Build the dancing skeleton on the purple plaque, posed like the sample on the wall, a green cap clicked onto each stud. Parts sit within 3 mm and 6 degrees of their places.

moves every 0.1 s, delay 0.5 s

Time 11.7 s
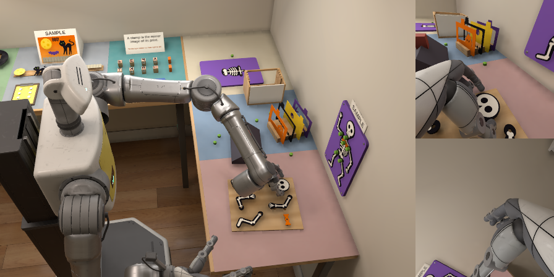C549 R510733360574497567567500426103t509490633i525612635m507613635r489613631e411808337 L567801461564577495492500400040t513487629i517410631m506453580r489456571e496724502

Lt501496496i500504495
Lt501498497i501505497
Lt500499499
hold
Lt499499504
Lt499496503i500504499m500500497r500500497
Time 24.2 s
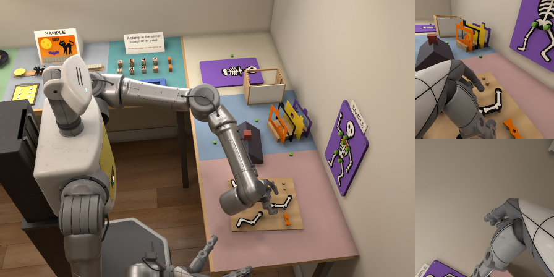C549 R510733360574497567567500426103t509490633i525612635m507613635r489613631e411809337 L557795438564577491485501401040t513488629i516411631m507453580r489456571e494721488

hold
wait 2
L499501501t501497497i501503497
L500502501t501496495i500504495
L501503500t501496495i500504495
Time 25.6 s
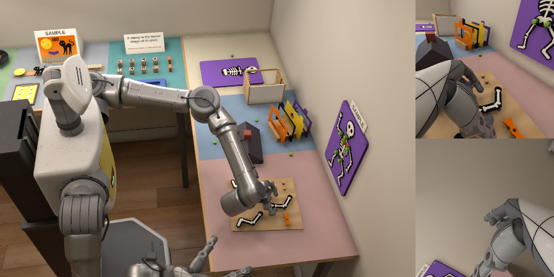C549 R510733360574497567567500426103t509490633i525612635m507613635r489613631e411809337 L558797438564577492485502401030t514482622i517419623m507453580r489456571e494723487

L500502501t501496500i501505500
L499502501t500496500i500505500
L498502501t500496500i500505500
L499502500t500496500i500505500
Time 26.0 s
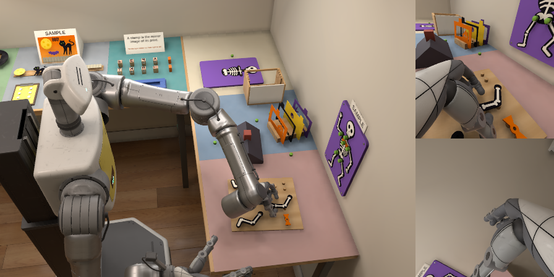C549 R510733360574497567567500426103t509490633i525612635m507613635r489613631e411809337 L559799438564577492485502401024t515479622i517425624m507453580r489456571e494724486

L499501500t501496500i501505500
Lt501496500i501505500
Lt501496500i501505500
L499499501t500496500i500505500
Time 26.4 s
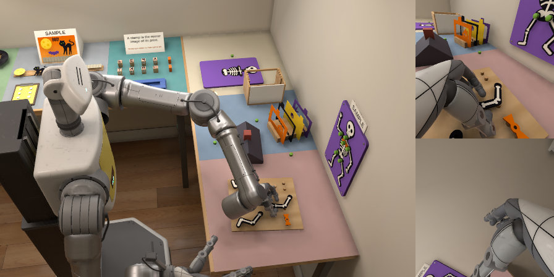C549 R510733360574497567567500426103t509490633i525612635m507613635r489613631e411809337 L559801438564577492485502401016t516474622i518431624m507453580r489456571e494725486

Lt500496501i500505500
Lt500496501i500505500
L499497501t501496501i501505500
L499491501t500498499i500502499
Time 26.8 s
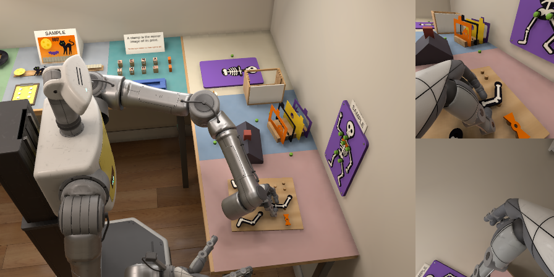C549 R510733360574497567567500426103t509490633i525612635m507613635r489613631e411809337 L559801438564577492485502401009t516470622i519437624m507453580r489456571e494726486

L499484503t500495498i501505497m500500498r500500498
L497474511m500500496r500500497
L494468523t501497499i501503498r500500497
L492468536m500500497r500500497
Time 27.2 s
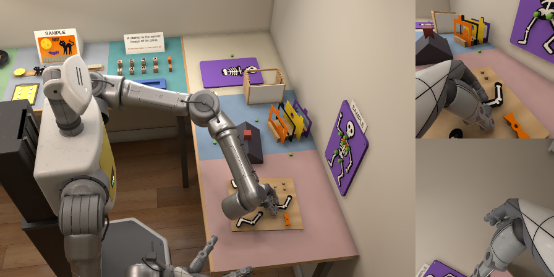C549 R510733360574497567567500426103t509490633i525612635m507613635r489613631e411809337 L559801438564577492485502401003t517466623i519441625m507453580r489456571e494726486

L490472546m500500497r500499497
L489476551500499500500t500496499i500504498m500500497
L489480553t500496498m500500497r500499498
L489483554500498501500t501494498i501506497r500499498
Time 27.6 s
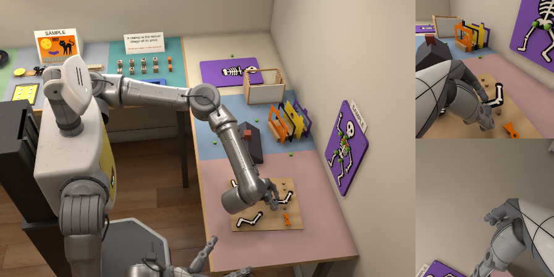C549 R510733360574497567567500426103t509490633i525612635m507613635r489613631e411809337 L558794441564576492485502401003t517466623i519441625m507453577r489456569e495721489

L489485555m500500498r500499497
L488486556m500499498
L488488556500499500500m500499498
L488490556r500500499
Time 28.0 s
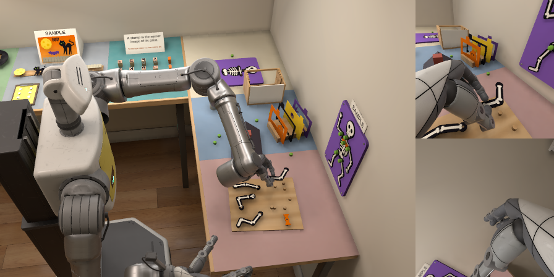C549 R510733360574497567567500426103t509490633i525612635m507613635r489613631e411809337 L555783459564576492485502401003t517466623i519441624m507453574r489456566e495710507

L488491556501498500500
L488491555
L489492551
L492495533
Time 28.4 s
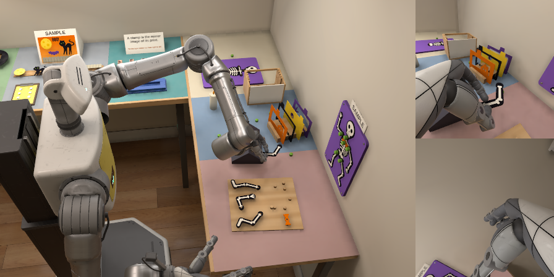C549 R510733360574497567567500426103t509490633i525612635m507613635r489613631e411809337 L551777482564577492486501401003t517466622i519441624m507452571r489454563e491702528

L497498513
Lt501495499i501505498
L500499499500499500500t501496499i501504498m500501501r500500501
L498498503m500501502r500501502
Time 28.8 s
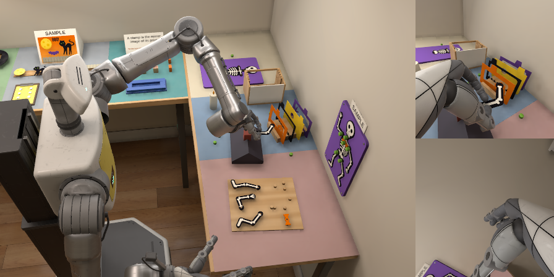C549 R510733360574497567567500426103t509490633i525612635m507613635r489613631e411809337 L547773505564576494488502401003t517466622i519441624m507452570r489454562e481696547

L494496523i500504498
L490495544m500500502r500501502
L488495556
L487495557500499500500
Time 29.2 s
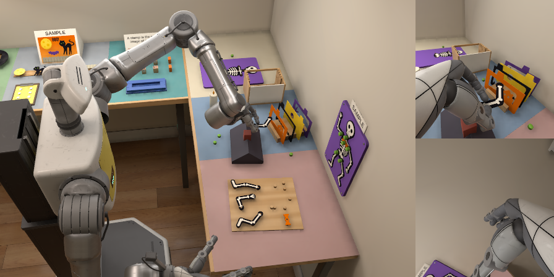C549 R510733360574497567567500426103t509490633i525612635m507613635r489613631e411809337 L546773511564577494488502401003t517466623i520441625m507452570r489454562e477695554

L488495555
L488495555500499500500
L488496555500499500500
L488497556500498500500
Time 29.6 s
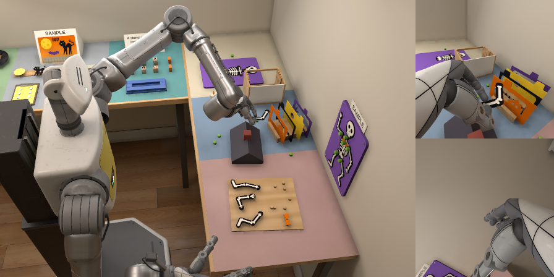C549 R510733360574497567567500426103t509490633i525612635m507613635r489613631e411809337 L544771523564577494489502401003t517466623i519441625m507453573r489456564e472694561

L488497555e462498521
L488497555e463498518
L488497555e463500517
L488499555500499500500e466502514
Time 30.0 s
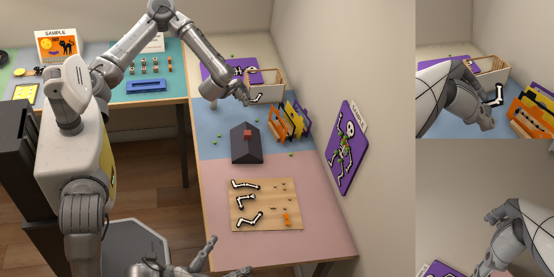C549 R510733360574497567567500426103t509490633i525612635m507613635r489613631e411809337 L539770546564577495490502401003t517466623i519441625m507453573r489456565e455692576

L488499555e468503512
L488499554500499499500e470503510
L488499555e473503508
L488502554500499500500e478504506
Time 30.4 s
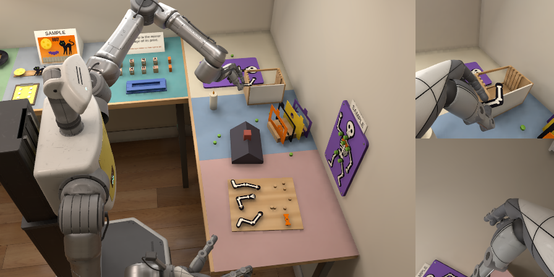C549 R510732360574497567567500426103t509490633i525612635m507613635r489613631e411809337 L535769569564577495491501400003t517466623i519441625m507453573r489456565e439692586

L490515545500499500500e491507504
L492531534
L495544522t501495499i501505497
L497547513i501506497m500500499r500499499
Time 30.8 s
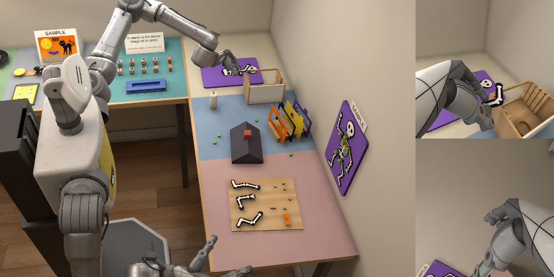C549 R510732360574497567567500426103t509490633i525612635m507613635r489613631e411808337 L531769593564577496492501400003t517466623i519441625m507453573r489456565e425693591

L498543505m500500498
L498535501t501494498r500499498
L498525499m500499498
L499516499t501495499i501505498
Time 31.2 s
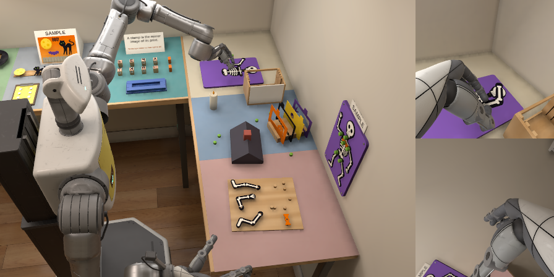C549 R510732360574497567567500426103t509490633i525612635m507613635r489613631e411808337 L528778611564577496493501400003t517466623i519441625m507453573r489456565e419695594

L499507499t501496499i501504498m500500501r500500501
hold
Lm499501502r500501502
hold
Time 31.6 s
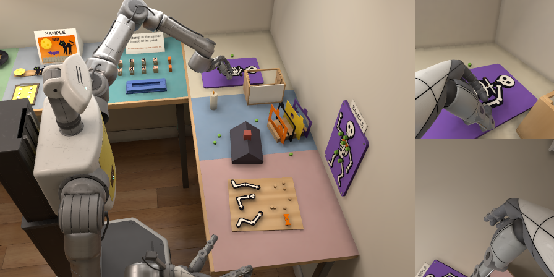C549 R510732360574498567567500426103t509490633i525612635m507613635r489613631e411808337 L527795613564577496493501400003t517466623i519441624m507452571r489455563e425703594

hold
hold
L500499498
hold
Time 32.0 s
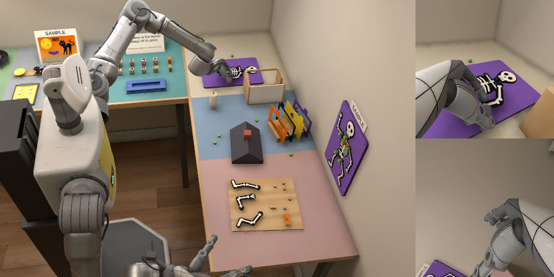C549 R510732360574497567567500426103t509490633i525612635m507613635r489613631e411808337 L527798613564577496493501400003t517466623i519441625m507452572r489455564e427705594

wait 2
L499501500500500502500
L499504501501499503500
L500505502
L500505501500500501500
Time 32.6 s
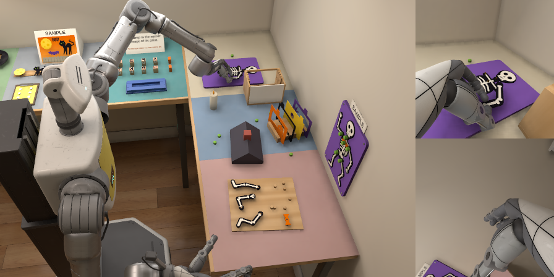C549 R510732360574497567567500426103t509490633i525612635m507613635r489613631e411809337 L527798613564577496493501400003t517466623i520441625m506453572r489456565e427706594

L499504500
L498504499e506500498
Le506499498
L500500499
hold
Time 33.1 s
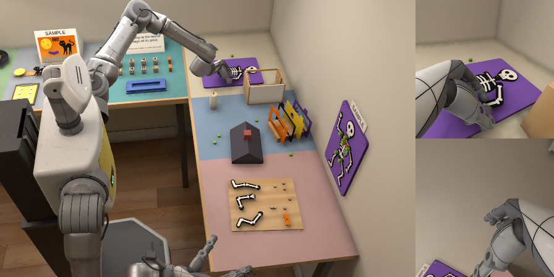C549 R510732360574497567567500426103t509490633i525612635m507613635r489613631e411809337 L527800614562578498494502400003t517466623i520441625m506453572r489456565e429706593

hold
L499497499
L500494499500500501500
L500492500500498506500
